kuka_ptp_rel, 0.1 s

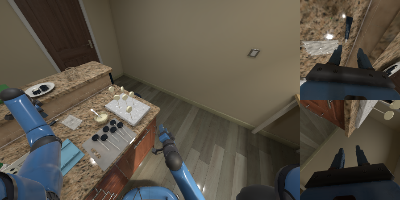R joints -31 -23 137 -32 -50 83, 460 -96 999, 94 8 -33, 21 64 74, 36. L joints 47 53 68 0 -100 -78, 550 716 1066, 26 26 -93, 47 81 36, 48. Torso joints 663. Base. Camera 112 -1 1594, 72 -1 -69, -2 -100 0

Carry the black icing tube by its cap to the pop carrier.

R: PTP_REL {A1 -0.07, A2 -0.03, A3 0.03, A4 -0.09, A5 -0.02, A6 0.07}
L: PTP_REL {A1 -0.57, A2 -0.49, A3 -3.40, A4 -0.20, A5 3.89, A6 0.52}
